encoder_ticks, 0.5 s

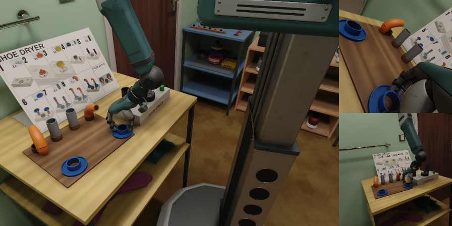R joints -3 94 110 -61 0, 399 31 31, 0 0 -100, 100 4 0, 38, tips 15 19 124, 24 71 125, 6 72 125. Torso joints 935. Base. Camera 104 637 577, 15 -79 -59, -98 -20 2
2019,3116,3300,1355,2050,38,15,19,124,24,71,125,6,72,125,935,0,0,2048

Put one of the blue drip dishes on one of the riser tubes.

2018,3069,3355,1348,2051,19,17,41,120,23,61,123,6,63,123,935,0,0,2048
